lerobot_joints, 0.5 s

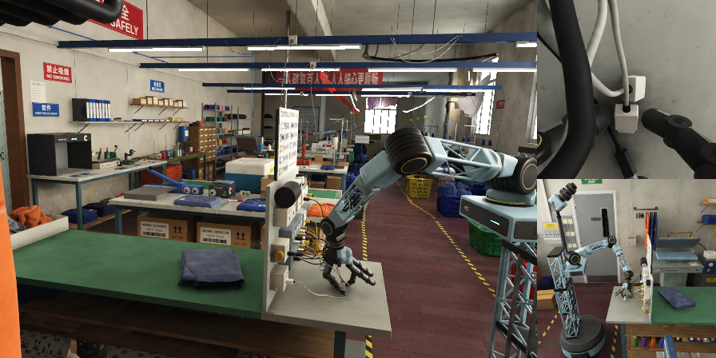R joints -30 77 -47 104 62 42 136, 619 -125 32, -20 -20 -96, -98 12 18, 29, tips 0 -28 176, 30 122 160, 0 25 178, -30 122 159. Torso joints 711. Base. Camera 876 1412 702, 4 -99 -15, -100 -5 3
{"j1.pos": -30.1, "j2.pos": 76.9, "j3.pos": -47.4, "j4.pos": 103.8, "j5.pos": 62.1, "j6.pos": 42.2, "j7.pos": 135.5, "grip.pos": 19, "thumb_x.pos": 0.0, "thumb_y.pos": -27.7, "thumb_z.pos": 175.6, "index_x.pos": 30.3, "index_y.pos": 121.6, "index_z.pos": 159.7, "middle_x.pos": 0.0, "middle_y.pos": 24.6, "middle_z.pos": 178.0, "ring_x.pos": -30.3, "ring_y.pos": 122.2, "ring_z.pos": 159.3, "t1.pos": 711.2, "forward.pos": 0.0, "left.pos": 0.0, "turn_left.pos": 0.0}

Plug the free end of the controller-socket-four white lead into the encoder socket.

{"j1.pos": -30.0, "j2.pos": 77.0, "j3.pos": -47.2, "j4.pos": 103.8, "j5.pos": 62.3, "j6.pos": 41.9, "j7.pos": 135.4, "grip.pos": 16, "thumb_x.pos": 0.0, "thumb_y.pos": -24.2, "thumb_z.pos": 175.6, "index_x.pos": 30.3, "index_y.pos": 124.6, "index_z.pos": 156.7, "middle_x.pos": 0.0, "middle_y.pos": 21.6, "middle_z.pos": 178.0, "ring_x.pos": -30.3, "ring_y.pos": 124.9, "ring_z.pos": 156.6, "t1.pos": 711.1, "forward.pos": 0.0, "left.pos": 0.0, "turn_left.pos": 0.0}
